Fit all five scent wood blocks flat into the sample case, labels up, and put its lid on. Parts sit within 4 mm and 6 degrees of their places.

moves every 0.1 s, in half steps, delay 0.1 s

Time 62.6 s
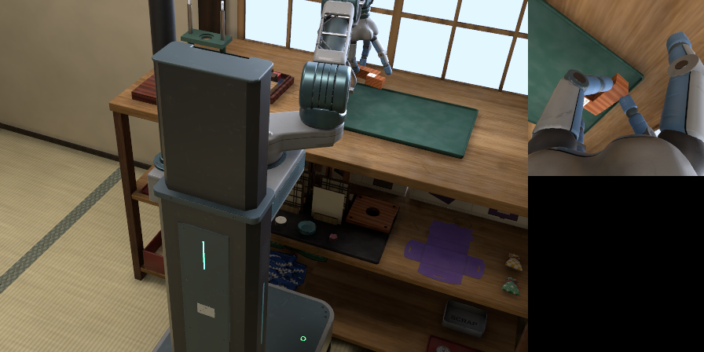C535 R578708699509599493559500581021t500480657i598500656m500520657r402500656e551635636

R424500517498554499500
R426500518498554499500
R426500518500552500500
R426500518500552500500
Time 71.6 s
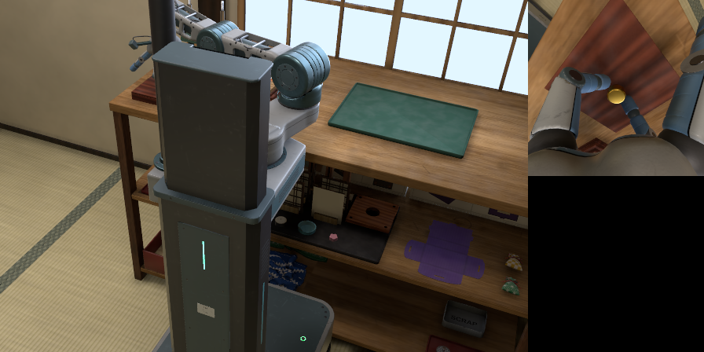C535 R428723692500600500539500592028t500477657i624500638m500523657r376500638e473667641

Rt500505495i495500504m500487492r505500504
Rt500510493i493500506m500479488r507500506
R500498500i493500505m500482491r507500506
R500486500t500511495i493500505m500482491r507500505
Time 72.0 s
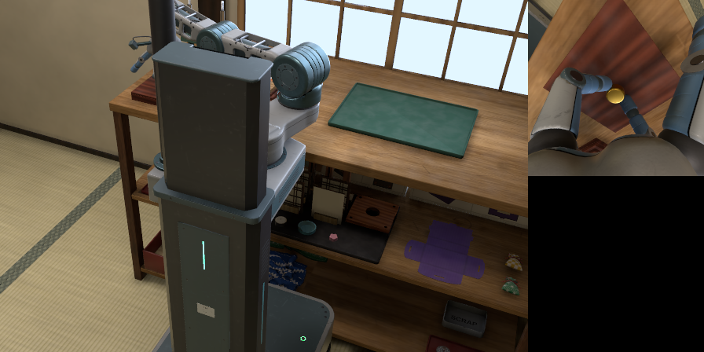C535 R428723692500600500539500592022t500479655i620500642m500520655r380500642e473667641

R500474500i493500505r507500505
R501468498i493500505r507500505
R501468498i493500505r507500505
R500478500i493500504r507500505
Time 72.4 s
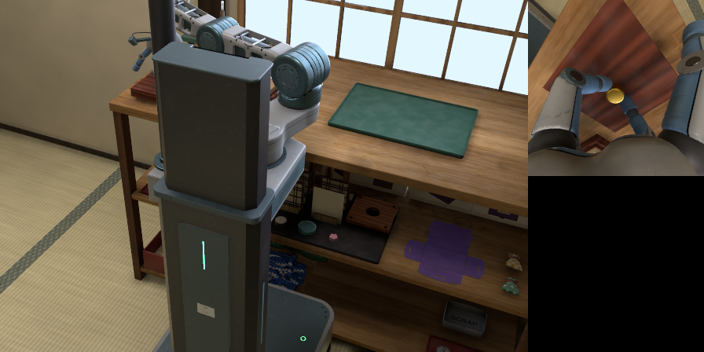C535 R428719692500600500539500592022t500479655i612500648m500520655r388500648e473663641

Ri493500504r507500504
R500498500i492500504
hold
R502494501i494500503r504500502
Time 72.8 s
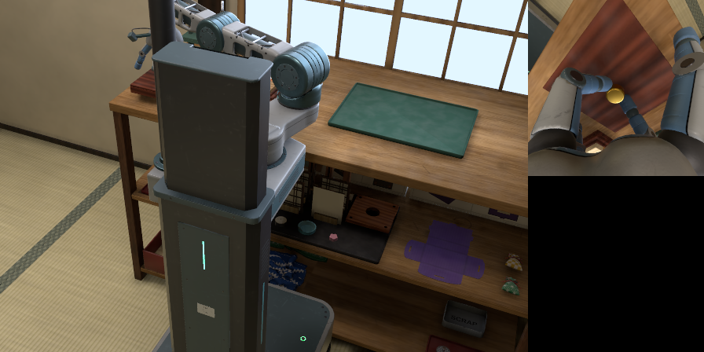C535 R428716692500600500539500592022t500479655i603500653m500520655r396500653e473660641

R504480501
R512466500r504500502
R533454505500502500500
R557454511
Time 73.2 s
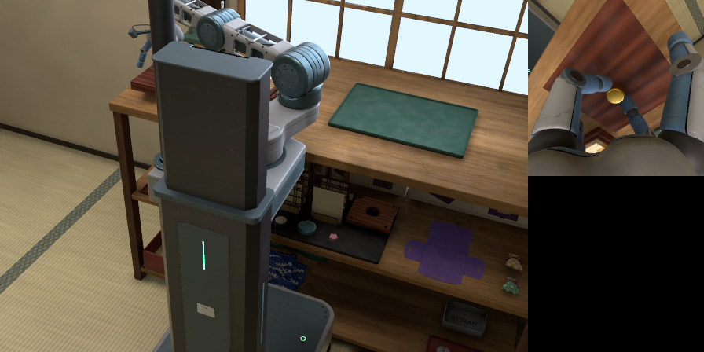C535 R429713692500600500539500592022t500479655i598500655m500520655r400500655e474657641

R581464515r502500501
R594478517498502499500
R601490518
R602496519500504500500
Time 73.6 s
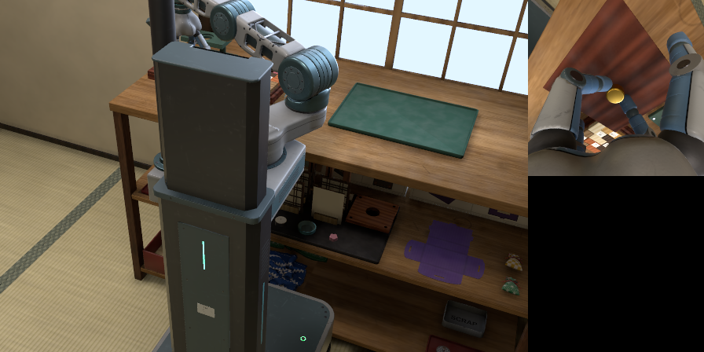C535 R445706695500600500540500592022t500479655i598500655m500520655r402500656e485650640

R602498519
R602498519501502498500
R602498519499502497500
R602498519
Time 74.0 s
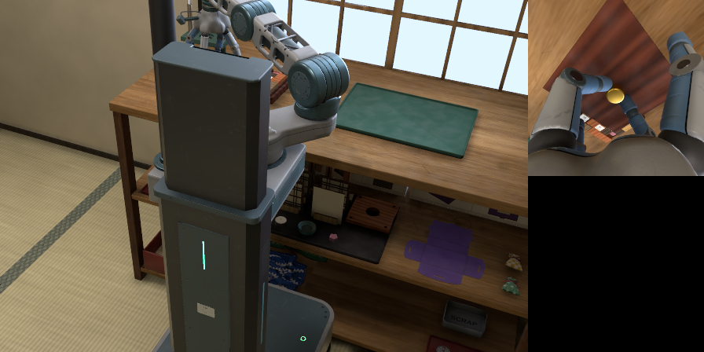C535 R467705700500600501541499591022t500479655i598500655m500520655r402500656e497649638

R602500519500504500500
R601504518
R592508517
R578512516501502498500
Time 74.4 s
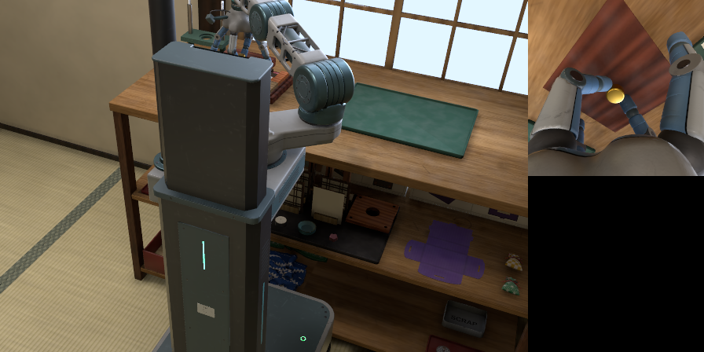C535 R489706704500600501543499590022t500479655i598500655m500520655r402500656e509649638

R556518510
R534522506500502500500
R515514503
hold
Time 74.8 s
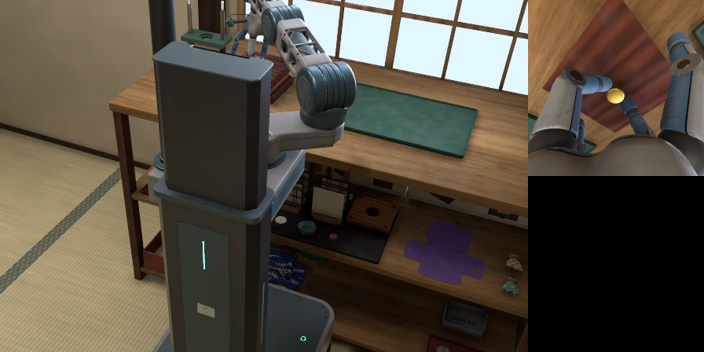C535 R501709706500600501544499590022t500479655i598500655m500520655r402500656e515653638

R498498499
hold
R500500500
R500502500
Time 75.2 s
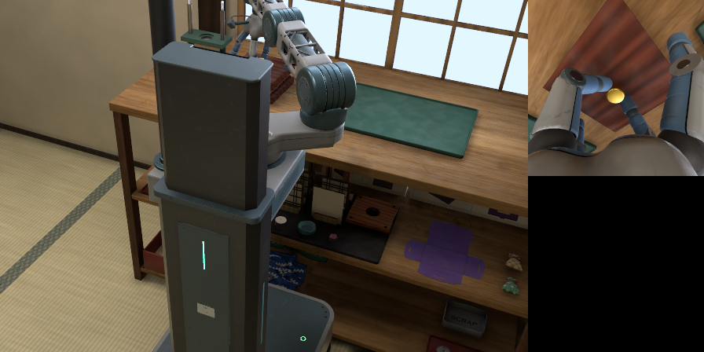C535 R502710706500600501544499590022t500479655i598500655m500520655r402500656e516654638

R500508500
R500512500
R500516500
R500514500
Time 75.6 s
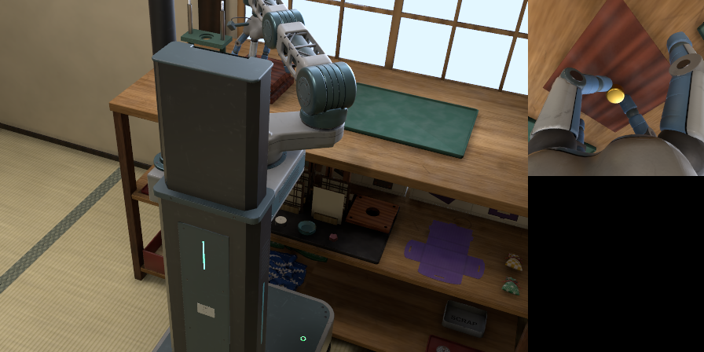C535 R502713706500600501544499590022t500479655i598500655m500520655r402500656e516657638

R501512498
R501510498
R500508500
R500508500
